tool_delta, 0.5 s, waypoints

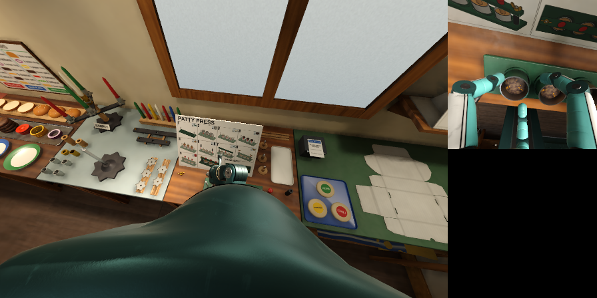R -17 727 230, 0 100 0, 87 0 -50, 71, tips 0 -44 152, 37 22 152, -38 22 152. Base. Camera 797, 0 86 51, 100 0 0

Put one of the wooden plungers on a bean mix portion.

R526547483500500518476t500513500i489494500m511493500 B500500500
